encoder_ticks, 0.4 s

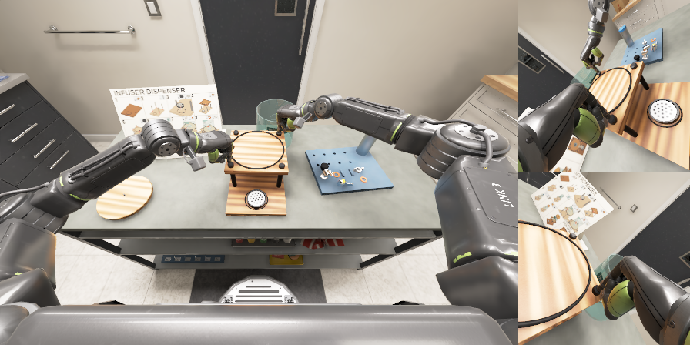R joints 86 31 -97 69 100 -29 -12, 659 -85 163, 19 18 -96, 70 67 26, 0, tips 21 44 80, 17 47 124, 7 43 74, -10 40 66, -22 39 60. L joints 56 49 -57 116 62 -55 14, 483 101 178, 16 -16 -97, -67 71 -23, 0, tips 21 -44 80, 18 -46 124, 6 -44 75, -10 -40 66, -22 -39 60. Torso joints 455. Base. Head 0 52. Camera 94 1 598, 62 0 -78, 0 -100 0
3025,2399,949,2829,3182,1720,1912,0,21,44,80,17,47,124,7,43,74,-10,40,66,-22,39,60,2684,2608,1396,3367,2749,1422,2203,0,21,-44,80,18,-46,124,6,-44,75,-10,-40,66,-22,-39,60,455,0,0,2048,2048,2634

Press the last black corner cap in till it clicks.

3023,2390,945,2817,3180,1700,1911,0,21,44,81,16,52,125,7,43,75,-10,40,67,-22,38,60,2664,2609,1389,3355,2738,1444,2190,0,21,-44,80,17,-48,124,6,-43,75,-10,-40,67,-22,-39,60,455,0,0,2048,2048,2633
